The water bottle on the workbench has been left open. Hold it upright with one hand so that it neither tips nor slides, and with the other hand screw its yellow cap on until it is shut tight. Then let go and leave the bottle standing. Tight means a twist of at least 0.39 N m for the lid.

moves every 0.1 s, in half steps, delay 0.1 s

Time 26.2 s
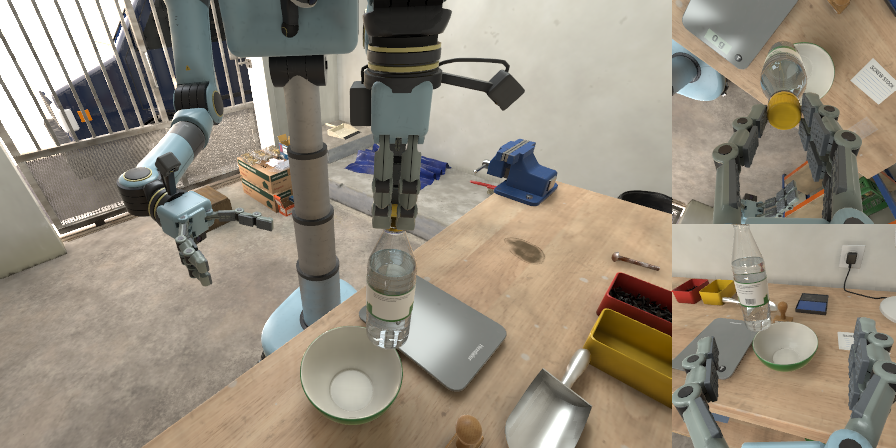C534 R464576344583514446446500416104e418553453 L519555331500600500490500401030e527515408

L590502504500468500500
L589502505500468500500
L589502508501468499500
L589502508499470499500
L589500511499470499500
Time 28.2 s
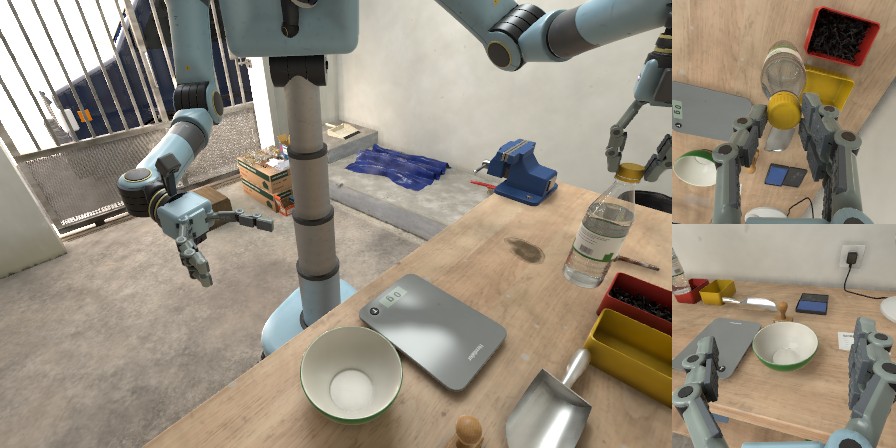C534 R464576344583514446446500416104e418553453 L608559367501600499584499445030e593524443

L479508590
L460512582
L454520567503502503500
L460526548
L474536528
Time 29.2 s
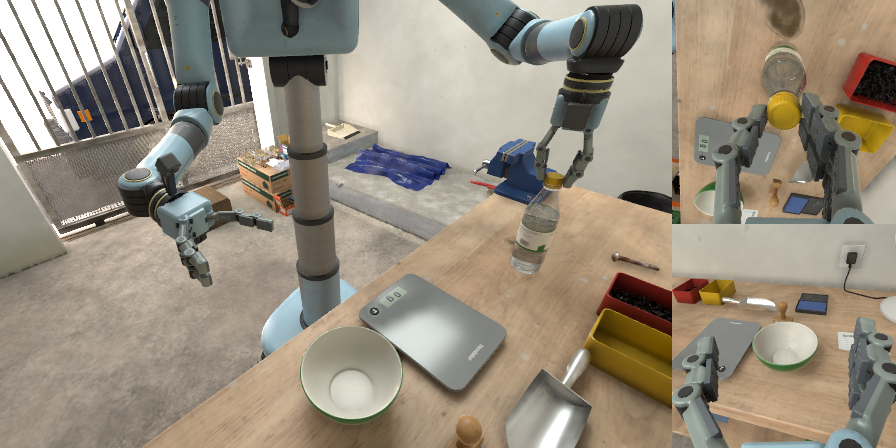C534 R464576344583514446446500416104e418553453 L598577388500600500584500446030e601527467

L499506501
hold
hold
L500500500499500501540
L500500500499500501540
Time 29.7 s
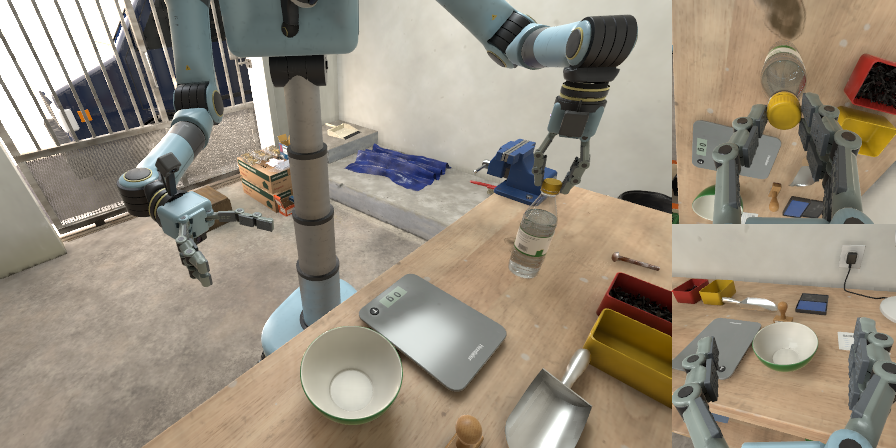C534 R464576344583514446446500416104e418553453 L598578388500600500584500446031e601528468

L499498501500500500540
L499498501500500500540
L500500500500500500530
hold
hold
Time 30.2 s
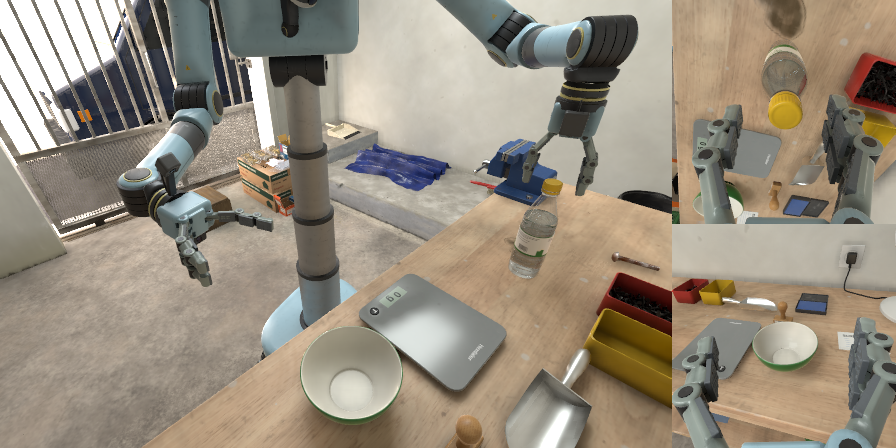C534 R464576344583514446446500416104e418553453 L597578388500600500584500446073e601528467

hold
L499498501
L499490501
L500478503
L499456501
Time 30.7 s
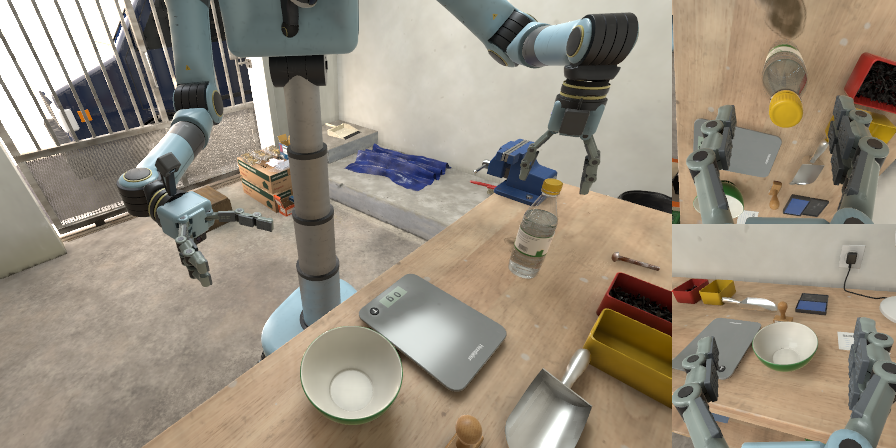C534 R464576344583514446446500416104e418553453 L597576389500600500584500446080e602527468

L494438503
L479438513
L457446522
L446458528
L446466528
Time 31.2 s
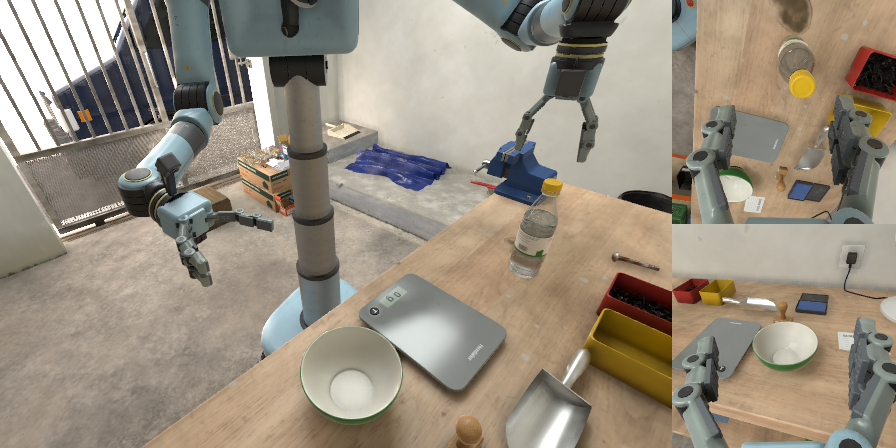C534 R464576344583514446446500416104e418553453 L590562392501600499584499446080e608519469

L462478521
L480490511
hold
L496498501
L499498501
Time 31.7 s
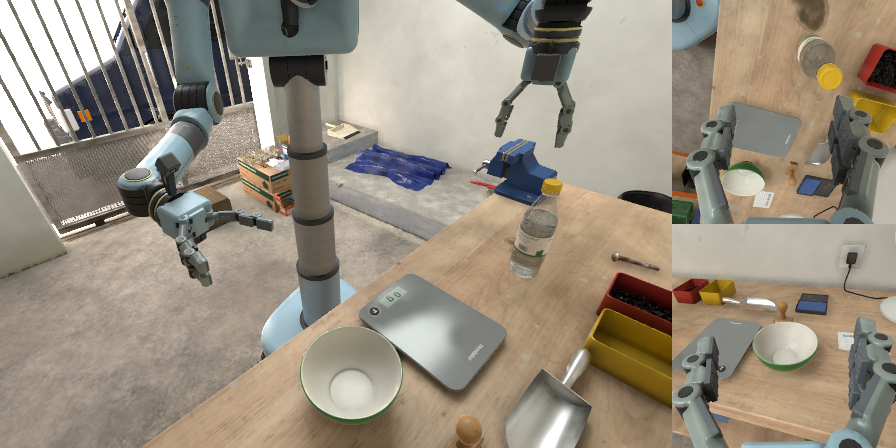C534 R464576344583514446446500416104e418553453 L584558395500600500584500446080e608518469

hold
hold
L500500500
hold
hold
hold
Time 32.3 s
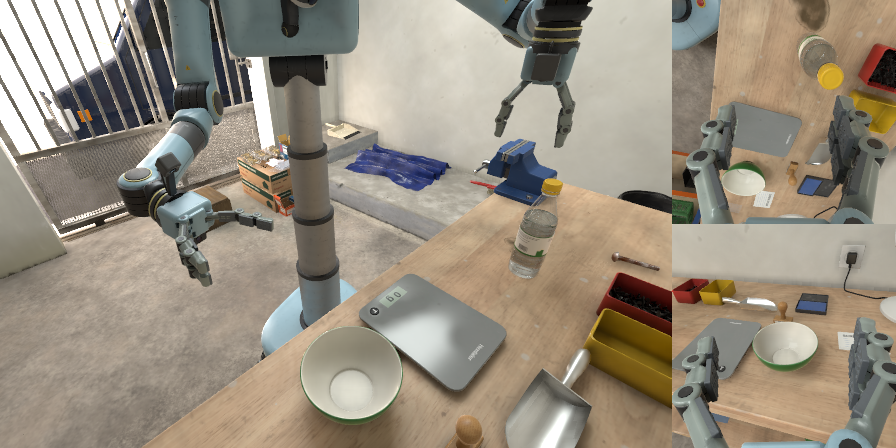C534 R464576344583514446446500416104e418553453 L584558395500600500584500446080e608518469

hold
hold
hold
hold
hold
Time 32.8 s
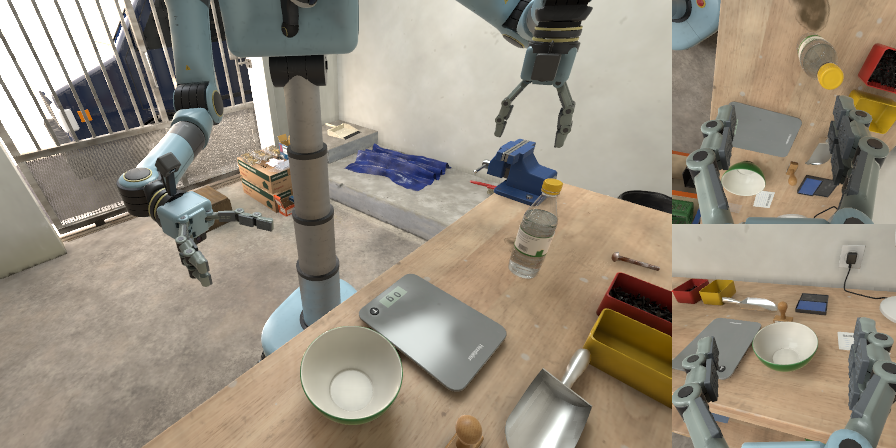C534 R464576344583514446446500416104e418553453 L584558395500600500584500446080e608518469

hold
hold
hold
hold
hold
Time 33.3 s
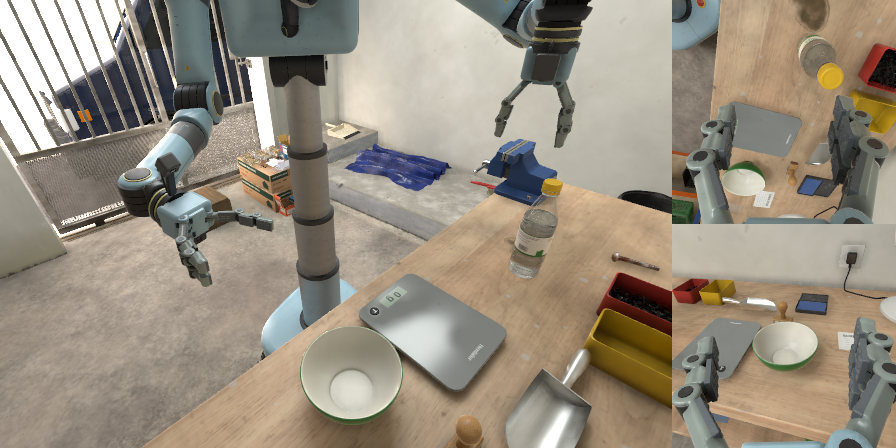C534 R464576344583514446446500416104e418553453 L584558395500600500584500446080e608518469

done
